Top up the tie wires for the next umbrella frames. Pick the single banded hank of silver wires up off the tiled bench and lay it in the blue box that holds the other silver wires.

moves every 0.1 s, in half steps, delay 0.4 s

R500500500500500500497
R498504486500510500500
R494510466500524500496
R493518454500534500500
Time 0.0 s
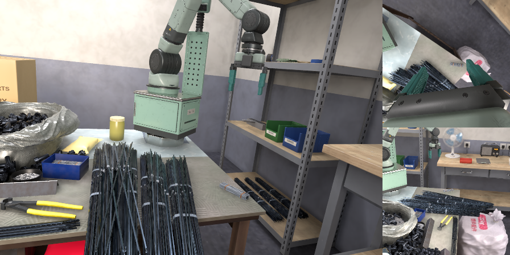C514 R548520472500600500590500456094e497421521

R494522452500536500496
R494526452500536500500
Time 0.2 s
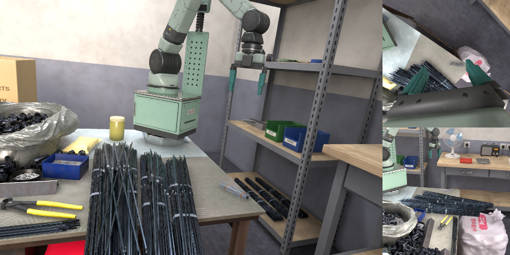C514 R548520472500600500589500455091e497421521

R493530456500536500497
R494532458500536500500
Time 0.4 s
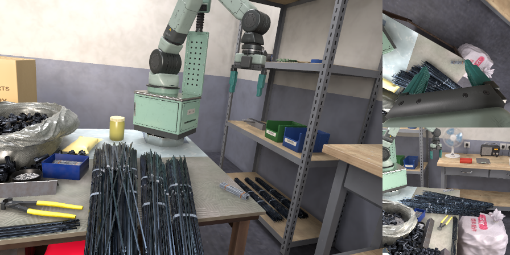C514 R548521467500600500584500446088e498422519

R496534459500536500496
R495538460498536501500
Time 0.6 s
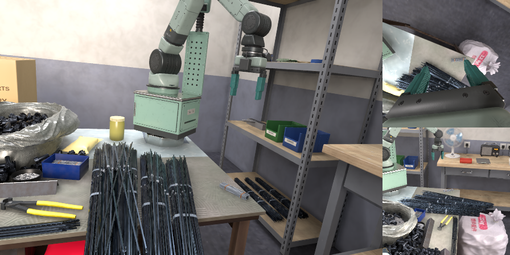C514 R547524462500600500576500435084e500424516

R493540462498536501497
R496540466499536498500
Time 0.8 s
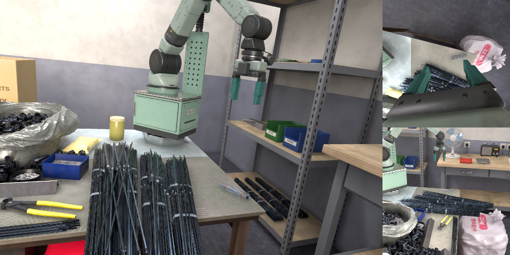C514 R546527458500600500566500425081e502426512

R496542466499536498497
R497542468500536500500
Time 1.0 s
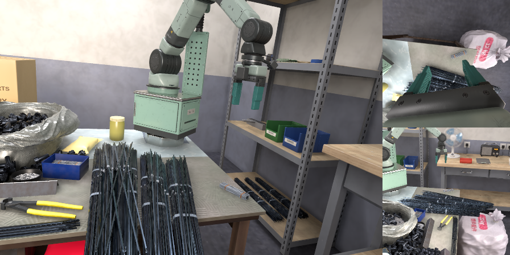C514 R546531453500600501556501417077e504429509

R495546470500536500496
R496548472498536501500
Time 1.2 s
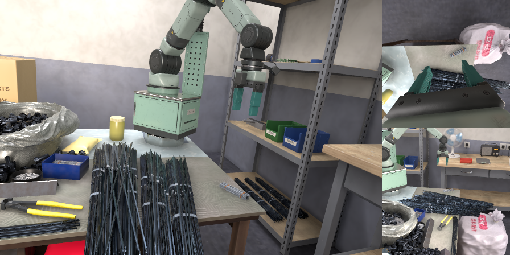C514 R545536449500600500544500410074e506432506

R497548474498536501497
R497548476500536500500
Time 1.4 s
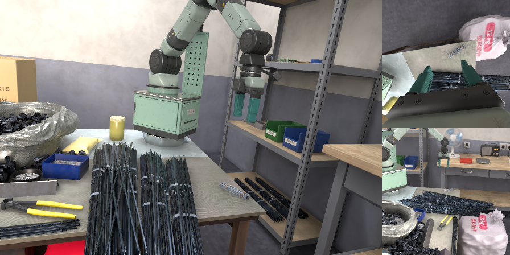C514 R545540446500600500532500405071e508435503

R495548476500536500496
R496550478500538500500
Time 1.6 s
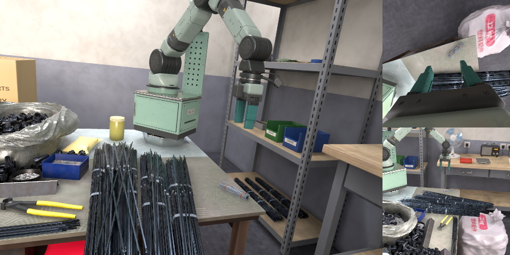C514 R544545442500600500518500402067e510439501

R499550482500538500497
R499552482500536500500
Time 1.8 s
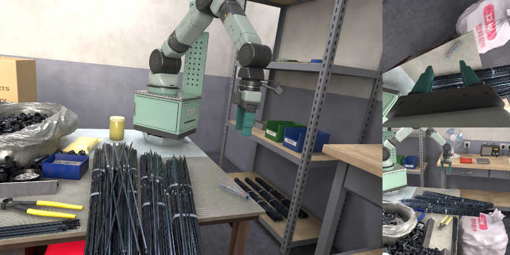C514 R544550440500600500505500400064e512442498

R499552484498536501496
R498552486498536501500
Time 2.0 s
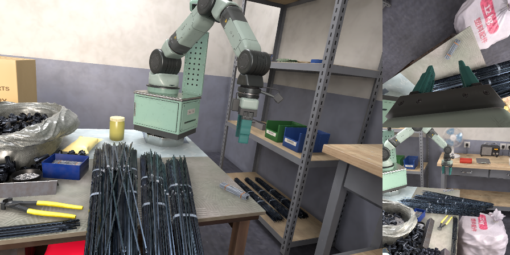C514 R544555437500600500491500400060e514446496

R497552488499536498497
R497554490499536498500
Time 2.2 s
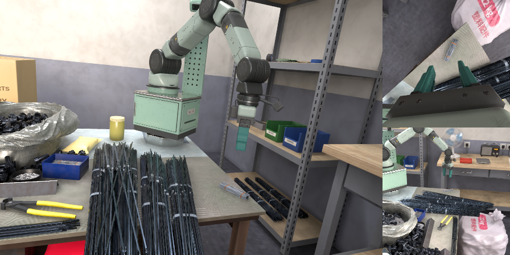C514 R543561435500600501477501403057e516451494

R500554492500536500497
R501552496500536500500
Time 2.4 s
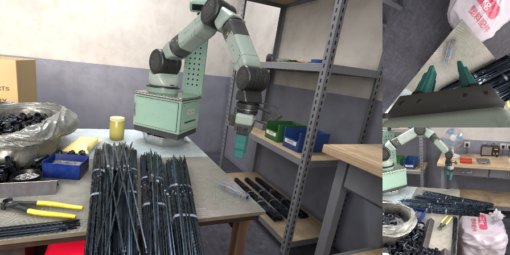C514 R543567434499600500464500407053e518455492

R499552496500536500500
R499538498498526501500
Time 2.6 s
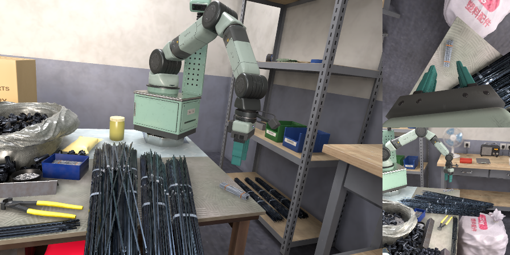C514 R543572432500600500452500412050e520459490

R500518500
hold
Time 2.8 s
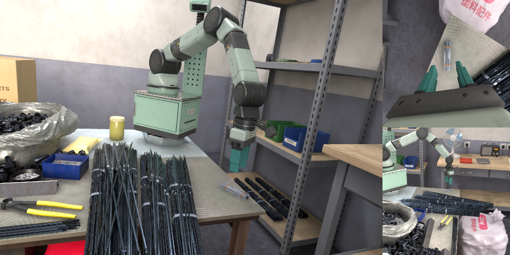C514 R543578432500600501441500419047e521464489

R500500500
hold
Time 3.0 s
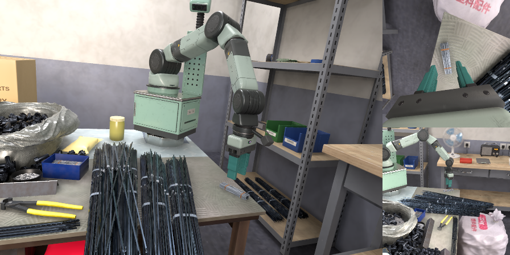C514 R543583431500600500431500428047e523468488

R500512500
R499532498
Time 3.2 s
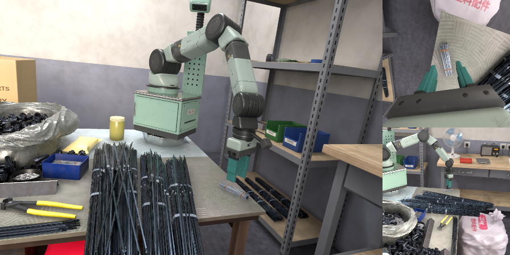C514 R543584431500600500429500429047e524470488

R499542498
R499540498
R500534500
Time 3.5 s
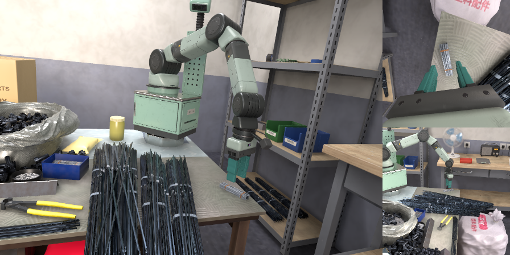C514 R543585431500600500429500429047e524470488

R500528500
R500516500
